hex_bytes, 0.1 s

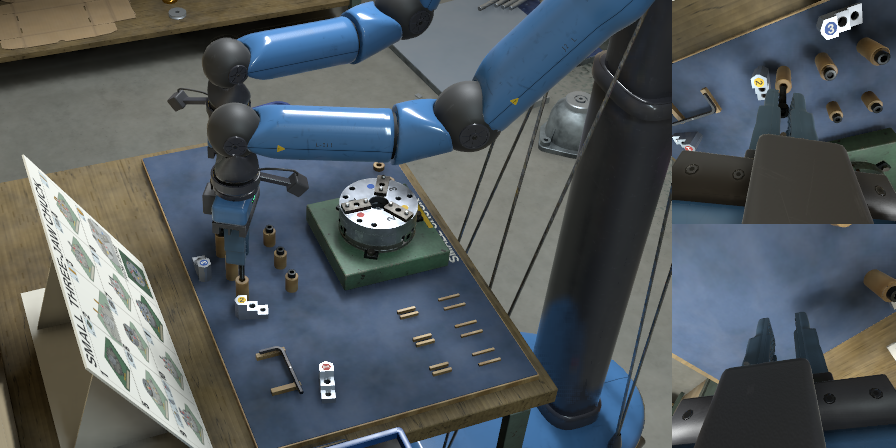R -130 1165 1427, 0 100 0, -16 0 -99, 22. L -105 1135 1219, -1 100 0, 16 0 99, 12. Base. Camera 1250, 2 66 75, 100 -4 0

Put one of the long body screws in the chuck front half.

800800800800800800C2D7A38387A7800800800FFB800800800
